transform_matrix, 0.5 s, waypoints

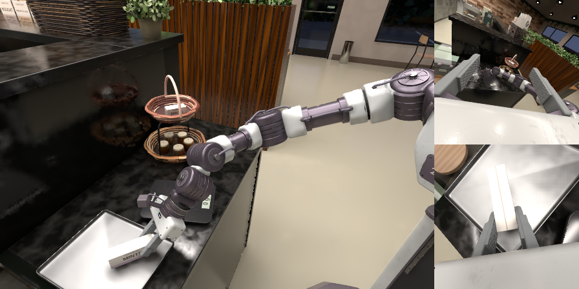R 756 -271 22, 67 7 -74, 11 -99 0, 32. L 388 44 552, 48 -87 -7, -85 -49 18, 104. Camera 717 146 604, -30 -78 -55, -94 35 3
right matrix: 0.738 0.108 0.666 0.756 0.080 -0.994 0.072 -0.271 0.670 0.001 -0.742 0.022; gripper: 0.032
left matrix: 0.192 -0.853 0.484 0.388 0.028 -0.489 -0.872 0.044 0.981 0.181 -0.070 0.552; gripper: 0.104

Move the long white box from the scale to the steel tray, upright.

right matrix: 0.736 0.106 0.668 0.756 0.079 -0.994 0.072 -0.272 0.672 0.000 -0.740 0.018; gripper: 0.030
left matrix: 0.191 -0.854 0.484 0.388 0.028 -0.488 -0.872 0.044 0.981 0.180 -0.070 0.552
